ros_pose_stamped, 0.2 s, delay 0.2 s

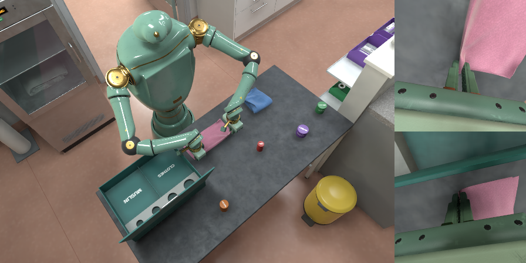R 467 -118 22, 1 -1 -100, -100 -1 -1, 3. L 467 132 22, 0 0 -100, -100 0 0, 9. Base. Camera 1037 -439 1398, -43 26 -86, 62 78 -8
right_pose: {position: {x: 0.4666, y: -0.1183, z: 0.0223}, orientation: {x: -0.711, y: 0.703, z: -0.006, w: 0.001}}
right_gripper: {position: 0.0031}
left_pose: {position: {x: 0.4670, y: 0.1322, z: 0.0215}, orientation: {x: -0.706, y: 0.708, z: -0.001, w: 0.002}}
left_gripper: {position: 0.0087}
base: {forward: 0.0000, left: 0.0000, turn_left: 0.000}

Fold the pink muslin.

right_pose: {position: {x: 0.4714, y: -0.1182, z: 0.0211}, orientation: {x: -0.711, y: 0.703, z: -0.006, w: 0.001}}
right_gripper: {position: 0.0364}
left_pose: {position: {x: 0.4713, y: 0.1316, z: 0.0208}, orientation: {x: -0.707, y: 0.708, z: -0.001, w: 0.002}}
left_gripper: {position: 0.0340}
base: {forward: 0.0000, left: -0.0001, turn_left: 0.000}
